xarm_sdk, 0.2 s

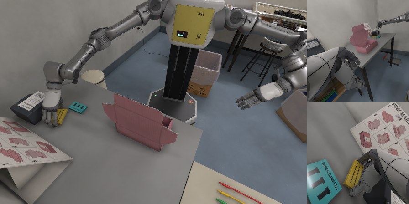R 752 -588 815, 6 -15 -99, 98 21 3, 90, tips 10 -1 134, 25 104 135, 7 105 135, -11 101 131. L 549 302 962, -13 -40 -91, -69 69 -21, 54, tips 13 -16 134, 25 -86 136, 6 -86 135, -11 -86 131. Base. Camera 1141 -51 1484, -67 -9 -74, -20 98 6
right.set_servo_cartesian([751.7, -588.4, 815.3, 178.2, 9.0, 101.8])
right.set_gripper_position(735)
right.move_thumb(10.1, -1.3, 134.1)
right.move_index(24.9, 104.2, 135.5)
right.move_middle(6.9, 104.9, 135.1)
right.move_ring(-11.0, 101.1, 131.1)
left.set_servo_cartesian([549.3, 301.8, 961.5, -167.0, -21.4, -139.6])
left.set_gripper_position(440)
left.move_thumb(12.9, -15.8, 134.0)
left.move_index(24.6, -85.8, 135.6)
left.move_middle(6.4, -85.6, 135.2)
left.move_ring(-11.4, -86.0, 131.5)
base.move(0.0, 0.0, 0.0)

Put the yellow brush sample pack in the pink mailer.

right.set_servo_cartesian([752.1, -588.1, 819.9, 178.1, 9.0, 101.8])
right.set_gripper_position(615)
right.move_thumb(9.1, 20.6, 135.1)
right.move_index(23.9, 92.5, 136.9)
right.move_middle(6.8, 97.8, 135.2)
right.move_ring(-10.9, 99.9, 131.2)
left.set_servo_cartesian([549.4, 301.7, 961.4, -167.0, -21.4, -139.6])
left.set_gripper_position(444)
left.move_thumb(13.3, -15.7, 134.1)
left.move_index(24.6, -85.6, 135.6)
left.move_ring(-11.4, -86.7, 131.4)
base.move(0.1, 0.0, 0.0)
